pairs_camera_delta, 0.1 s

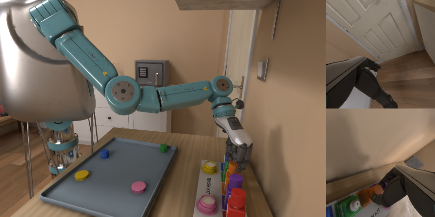R 204 159 544, -1 96 29, 25 28 -93, 15, tips 16 25 124, 15 64 125, 7 46 62. L -284 -6 1326, -2 96 28, -93 9 -37, 96, tips 15 12 123, 21 -106 124, 4 -106 125. Base. Camera 419, 2 -96 -28

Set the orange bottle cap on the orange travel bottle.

R: position x=-2 y=+1 z=+1 rotation rx=-0.6 ry=+20.6 rz=+6.6 grip=-15 thumb thumb_x=+2 thumb_y=+18 thumb_z=-5 index index_x=+2 index_y=-18 index_z=-6 middle middle_x=+0 middle_y=+0 middle_z=+0 | L: position x=+0 y=+0 z=+0 | base forward=+0 left=+0 turn_left=+0.0
